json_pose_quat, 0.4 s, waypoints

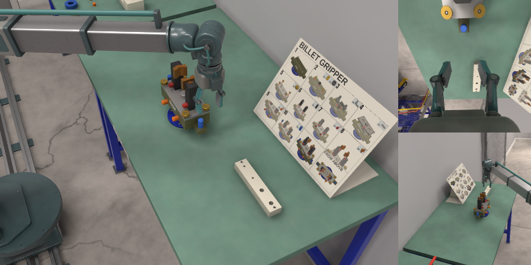R 711 -544 199, 0 -1 -100, 100 -1 0, 53. Base. Camera 273 -1321 1027, 32 61 -73, 89 -46 0
{"arm": {"position": [0.711, -0.544, 0.199], "rotation": [0.005, 0.712, 0.702, -0.004], "gripper": 0.053}, "base": [0.000, 0.000, 0.000]}

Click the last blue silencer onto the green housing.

{"arm": {"position": [0.710, -0.556, 0.229], "rotation": [0.005, 0.712, 0.702, -0.005], "gripper": 0.060}}
